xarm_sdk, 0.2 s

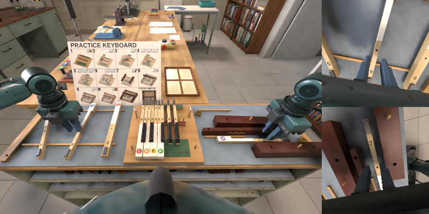R 396 -392 70, 0 0 -100, -100 0 0, 21. L 418 324 72, 0 0 -100, 1 -100 0, 23. Base. Head 0 45. Camera 111 0 487, 71 0 -70, 0 -100 0
right.set_servo_cartesian([396.5, -392.2, 70.1, 179.9, 0.1, -89.8])
right.set_gripper_position(164)
left.set_servo_cartesian([417.7, 324.2, 71.9, -179.9, 0.2, 0.4])
left.set_gripper_position(178)
base.move(0.0, 0.0, 0.0)
head.move(0.1, 44.7)

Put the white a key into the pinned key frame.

right.set_servo_cartesian([396.4, -392.2, 70.2, 179.9, 0.0, -89.8])
left.set_servo_cartesian([417.1, 324.6, 61.6, -179.8, 0.2, 0.0])
base.move(-0.1, -0.1, 0.0)
